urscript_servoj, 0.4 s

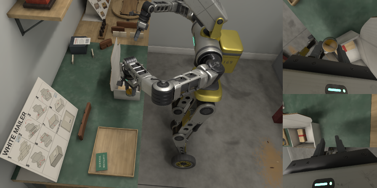R joints 45 66 -38 120 80 -79 42, 436 -246 181, 33 31 -89, 8 -95 -30, 34. L joints 102 42 -111 105 95 -76 105, 432 172 128, 0 0 -100, 69 -72 0, 48. Torso joints 473. Base. Camera 352 977 1082, 1 -64 -77, -100 -6 4
servoj([0.7915, 1.1576, -0.6555, 2.0900, 1.3957, -1.3866, 0.7407]) # right
rq_move(177) # right
servoj([1.7741, 0.7279, -1.9320, 1.8388, 1.6605, -1.3198, 1.8393]) # left
rq_move(143) # left
set_torso([0.473])
set_base([0.000, 0.000, 0.0000])

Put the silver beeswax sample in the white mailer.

servoj([0.7915, 1.1582, -0.6549, 2.0900, 1.3968, -1.3860, 0.7403]) # right
servoj([1.7210, 0.4346, -1.8669, 1.7240, 1.6747, -1.3204, 2.0235]) # left
rq_move(151) # left
